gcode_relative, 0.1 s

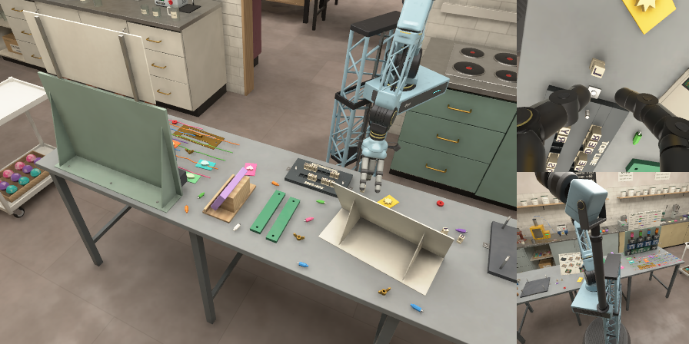R 283 -384 106, 4 -11 -99, 74 -67 10, 26, tips 0 -26 176, 30 122 159, 0 23 178, -30 125 157. Base. Camera 1033 -1433 1192, -62 42 -66, 56 83 -1

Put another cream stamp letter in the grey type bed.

G91 G1 X0.4 Y0.0 Z-3.2 A0.5 B-0.5 C-5.2 S25.8
